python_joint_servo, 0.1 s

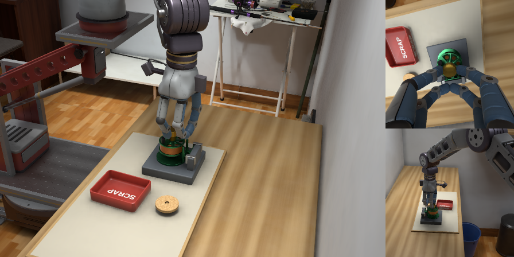R joints 50 54 71 0 54 -129, 712 -531 108, 0 0 -100, 18 98 0, 21, tips 18 -18 147, 18 19 147, -18 6 142, -18 -6 142. Torso joints 450. Base. Camera 942 -1256 561, -23 83 -51, 96 29 4
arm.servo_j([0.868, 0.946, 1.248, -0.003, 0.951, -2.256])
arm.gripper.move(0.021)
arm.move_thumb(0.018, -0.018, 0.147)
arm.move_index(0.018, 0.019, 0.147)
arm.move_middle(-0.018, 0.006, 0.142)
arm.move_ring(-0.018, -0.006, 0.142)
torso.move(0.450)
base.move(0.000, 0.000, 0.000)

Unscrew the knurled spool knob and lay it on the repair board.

arm.servo_j([0.860, 0.927, 1.285, -0.004, 0.932, -2.771])
arm.gripper.move(0.006)
arm.move_thumb(0.019, -0.002, 0.141)
arm.move_index(0.018, -0.002, 0.139)
arm.move_middle(-0.018, 0.001, 0.140)
arm.move_ring(-0.018, -0.001, 0.140)
